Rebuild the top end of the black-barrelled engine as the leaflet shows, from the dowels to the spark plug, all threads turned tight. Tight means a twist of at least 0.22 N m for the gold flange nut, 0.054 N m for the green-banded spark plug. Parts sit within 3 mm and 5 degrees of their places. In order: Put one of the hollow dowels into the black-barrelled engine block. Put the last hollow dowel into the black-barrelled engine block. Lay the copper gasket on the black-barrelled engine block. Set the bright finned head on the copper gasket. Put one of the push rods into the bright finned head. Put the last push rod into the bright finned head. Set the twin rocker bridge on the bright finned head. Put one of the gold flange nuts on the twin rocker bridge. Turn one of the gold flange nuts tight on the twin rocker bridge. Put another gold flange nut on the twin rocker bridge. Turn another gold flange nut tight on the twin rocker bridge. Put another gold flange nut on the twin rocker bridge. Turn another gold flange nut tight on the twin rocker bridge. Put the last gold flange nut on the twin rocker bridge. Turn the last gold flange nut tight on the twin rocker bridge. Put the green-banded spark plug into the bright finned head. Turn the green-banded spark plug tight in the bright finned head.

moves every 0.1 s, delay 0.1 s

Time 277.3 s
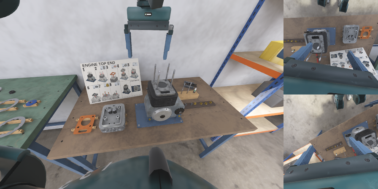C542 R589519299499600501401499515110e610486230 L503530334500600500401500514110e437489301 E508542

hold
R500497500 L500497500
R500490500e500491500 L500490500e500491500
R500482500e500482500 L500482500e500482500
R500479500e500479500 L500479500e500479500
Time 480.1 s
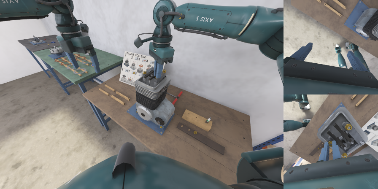C543 R517559344499600499479501598011e582511308 L438551347500600500594500465110e400501282 E493543

R501500499500560499500e498489495
R501500499500560499500
R501500499500559499500
R501500499500559499500
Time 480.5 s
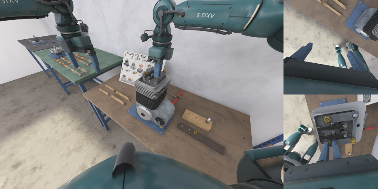C543 R517559344499600499563501577011e581506306 L438551347500600500594500465110e400501282 E493543

R501500499500559499500e496487495
R501500499500559499500
R501500500501559499500
R501500500500559499500
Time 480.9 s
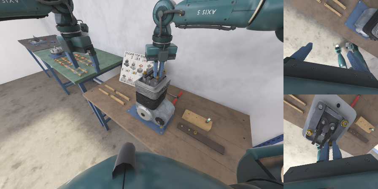C543 R517559344499600499600501499011e580502304 L438551347500600500594500465110e400501282 E493543

R501501500500560499500e493486493
R501501500500559499500
R501501500500559499500
R501501500500555499510
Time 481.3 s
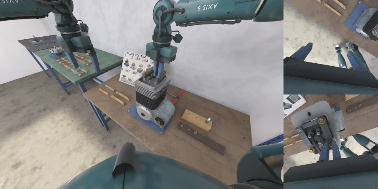C543 R517559345498600499562500421011e578496301 L438551347500600500594500465110e400501282 E493543

R501501500500534499500
R501501500500511499500
hold
R499499500500496500500
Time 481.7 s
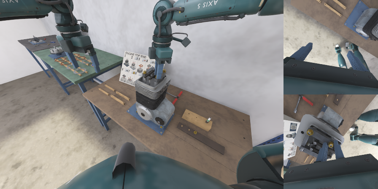C543 R518559344499600499513499401021e576493299 L438551347500600500594500465110e400501282 E493543

R499499500500475500500
R500500500500452500500
R500501500499443500500e505510506
R500500500499442500500
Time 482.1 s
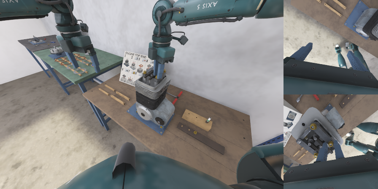C543 R517559344499600499549500413021e578496301 L438551347500600500594500465110e400501282 E493543

R499500500500441501500
R500500500500441501500
R500500500500442500500
R500500499499442500500e502509504
